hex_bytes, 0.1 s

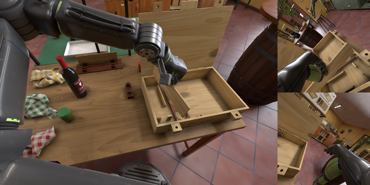R 501 301 225, 3 91 41, 5 -41 91, 96, tips 15 -12 123, 21 106 124, 4 106 125, -13 107 122, -28 104 102. L 122 353 324, -4 98 17, -98 0 -20, 0, tips 16 -40 124, 21 -55 126, 4 -53 125, -12 -50 122, -28 -50 110. Base. Head 10 52. Camera 528, 0 79 61, 100 0 0

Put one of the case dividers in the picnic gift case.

8028048028008008000008008008008008008008008008008008008008008008008016E9814800800800FFF800800800800800800800800800800800800800800800800800800800800
